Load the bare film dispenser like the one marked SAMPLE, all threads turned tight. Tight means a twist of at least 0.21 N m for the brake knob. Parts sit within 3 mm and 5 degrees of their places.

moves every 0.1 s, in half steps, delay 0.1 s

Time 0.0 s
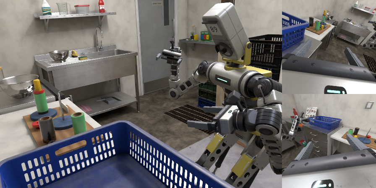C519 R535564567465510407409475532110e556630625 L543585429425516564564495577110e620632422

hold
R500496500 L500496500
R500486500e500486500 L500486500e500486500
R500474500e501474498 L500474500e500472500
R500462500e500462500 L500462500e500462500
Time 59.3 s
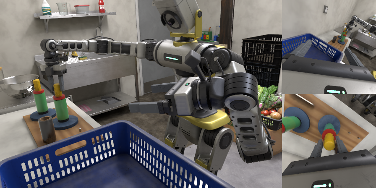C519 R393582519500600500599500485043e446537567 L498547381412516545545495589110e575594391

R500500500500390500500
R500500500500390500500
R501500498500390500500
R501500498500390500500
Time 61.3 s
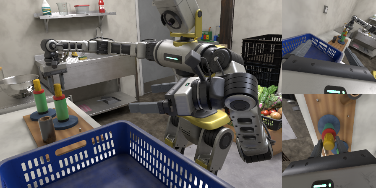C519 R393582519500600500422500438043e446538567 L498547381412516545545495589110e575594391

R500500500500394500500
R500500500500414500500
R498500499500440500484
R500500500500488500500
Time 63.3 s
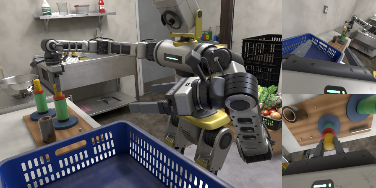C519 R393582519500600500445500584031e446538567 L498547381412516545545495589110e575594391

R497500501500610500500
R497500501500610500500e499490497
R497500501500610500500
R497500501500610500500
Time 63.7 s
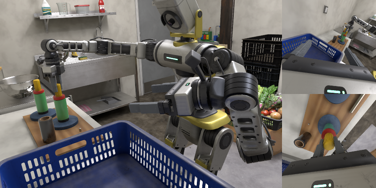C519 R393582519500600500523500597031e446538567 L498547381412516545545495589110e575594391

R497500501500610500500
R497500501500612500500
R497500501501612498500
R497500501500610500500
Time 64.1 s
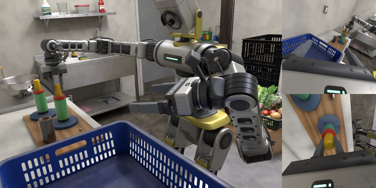C519 R393582519500600500587500550031e446538567 L498547381412516545545495589110e575594391

R499500502500606500500
R499500502500588500500
R499500502500564500500
R499500502500536500500
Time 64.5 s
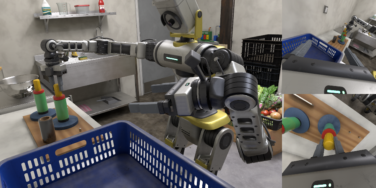C519 R393582519500600500594500467031e446538567 L498547381412516545545495589110e575594391

hold
hold
hold
R499500502500476500512
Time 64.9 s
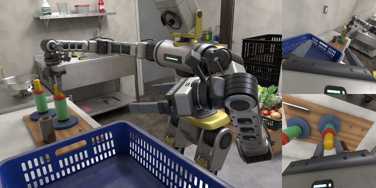C519 R393582519500600500588500453031e446538567 L498547381412516545545495589110e575594391

R499500502500450500500
R499500502500422500500
R500500500500400500500
R501500498500392500500e500494500
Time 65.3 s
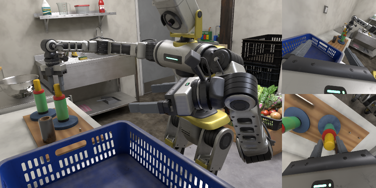C519 R393582519500600500599500484043e446538567 L498547381412516545545495589110e575594391

R500500500501390498500
R500500500500390500500
R500502500500390500500
R500500500500390500500
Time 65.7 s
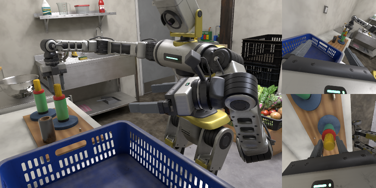C519 R393582519500600500579500561043e446538567 L498547381412516545545495589110e575594392

R501500498500390500500
R500500500500390500500
R500500500500390500500
R500500500500390500500
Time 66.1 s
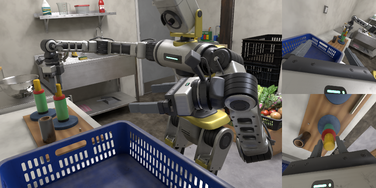C519 R393582519500600500510500599043e446538567 L498547381412516545545495589110e575594392

R500500500500390500500
R500500500500390500500e503494503
R500500500500390500500
R500500500500390500500
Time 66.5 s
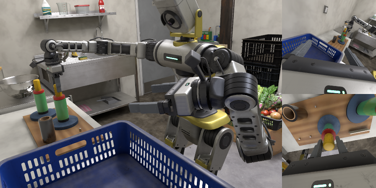C519 R393582519500600500434500575043e446538567 L498547381412516545545495589110e575594391

R500500500500390500500
R500500500500390500500
R500500500500390500500
R500500500501392498500
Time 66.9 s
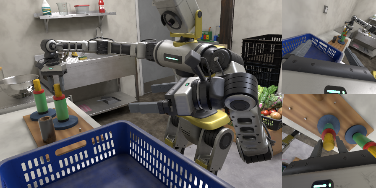C519 R393582519500600500400500504043e446538567 L498547381412516545545495589110e575594391

R500500500501392498500
R500500500500390500500
R500500500500390500500
R500500500500390500500
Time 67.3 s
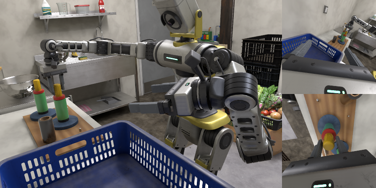C519 R393582519500600500422500438043e445539567 L498547381412516545545495589110e575594391

R500500500500394500500e500492500
R500500500500412500500
R500498500500440500484
R500500500500488500500
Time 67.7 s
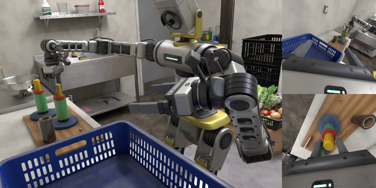C519 R393582519500600500489500401043e446538567 L498547381412516545545495589110e575594391

R500500500500536500500
R500500500500574500500
R500500500500596500494
R500500500500606500500
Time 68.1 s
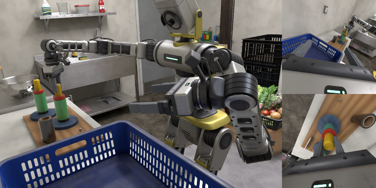C519 R393582519500600500478500402031e446538567 L498547381412516545545495589110e575594391

R500500500500606500500
R500500500500606500500
R500500500500608500500
R498500499500608500500
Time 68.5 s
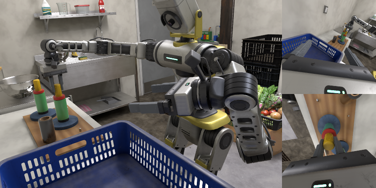C519 R393582519500600500416500446031e446539567 L498547381412516545545495589110e575594391

R498500499500606500500
R498500499500606500500e503496503
R498500499500608500500
R498500499500608500500
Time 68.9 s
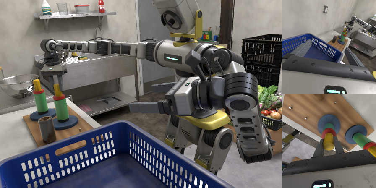C519 R393582519500600500403500523031e446539567 L498547381412516545545495589110e575594391

R498500499500608500500
R498500499500608500500
R498500499500606500500
R497500501500606500500e500494500
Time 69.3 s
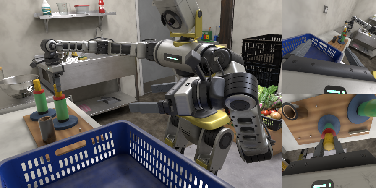C519 R393582519500600500448500586031e446539567 L498547381412516545545495589110e575594391

R497500501502608501500
R497500501502608501500
R497500501502608501500
R497500501502608501500
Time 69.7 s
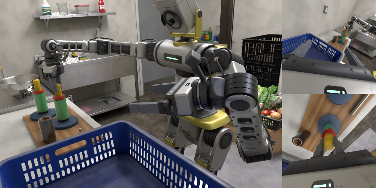C519 R393582519500600500525500597031e446538567 L498547381412516545545495589110e575594391

R497500501502606501500
R497500501502606501500
R497500501500606500500
R497500501500598500500e499490497
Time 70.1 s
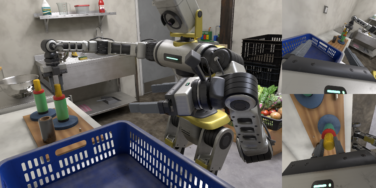C519 R393582519500600500581500559031e446539567 L498547381412516545545495589110e575594391

R499502502501590498500
R499500502501580498500
R499500502501570498500
R499500502500560500500
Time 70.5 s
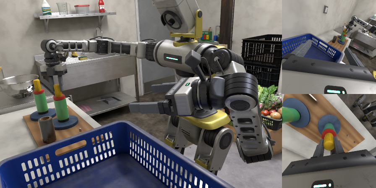C519 R393582519500600500599500487031e446537567 L498547381412516545545495589110e575594391

R498500499500552500500
R498500499501532498500
R498500499500514500500
hold
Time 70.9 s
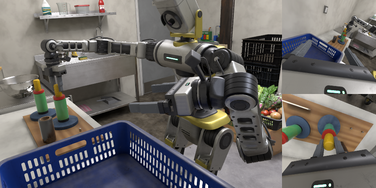C519 R393582519500600500590500456031e446538567 L498547381412516545545495589110e575594391

hold
R498500499500502500529
hold
hold
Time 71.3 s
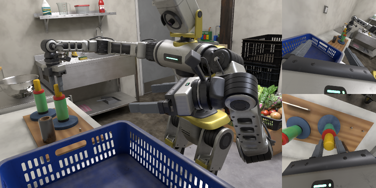C519 R393582519500600500589500454052e446538567 L498547381412516545545495589110e575594391

hold
R500498500
R500478500
R500454500
R502434501499498508503
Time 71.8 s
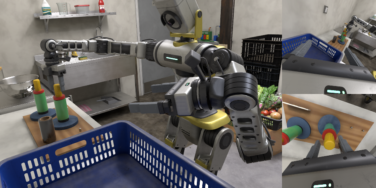C519 R393581519500600500588500453060e446537567 L498547381412516545545495589110e575594391

R502428501499494516505
R501444503500490525500
R502468501500488532504
R502480501497488535500
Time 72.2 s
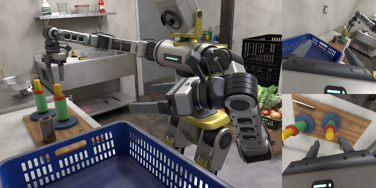C519 R393568519492600499589507456065e447532570 L498547381412516545545495589110e575594391

R504480501497488535503
R504480501499488535500
R502480501499486535504
R502478501497486535500
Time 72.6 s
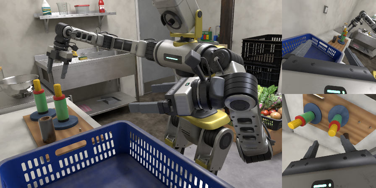C519 R394563519463593496587533465072e452533579 L498547381412516545545495589110e575594391

R504478501497488535503
R504478501497488535500
R504480499498488533500
R503484499500490525500
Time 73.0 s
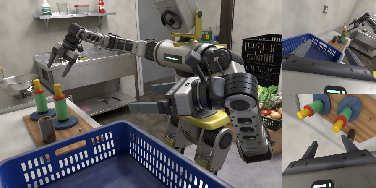C519 R395558519441580490579555472079e456536587 L498547381412516545545495589110e575594391

R503490499501494517500
R500496500499496508500
hold
R500500500
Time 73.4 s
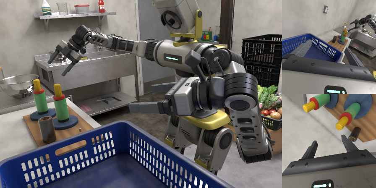C519 R395555519431571486572566476079e459537591 L498547381412516545545495589110e575594391

hold
hold
hold
hold
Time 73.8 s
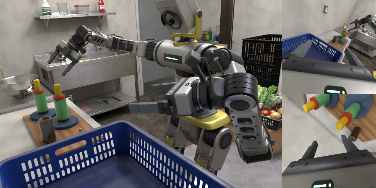C519 R395555519431571486572565476079e459537591 L498547381412516545545495589110e575594391

hold
hold
hold
hold
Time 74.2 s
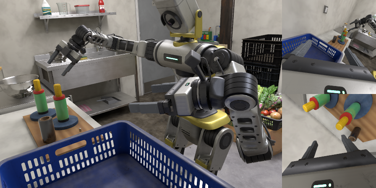C519 R395555519431571486572565476079e459537591 L498547381412516545545495589110e575594391

done
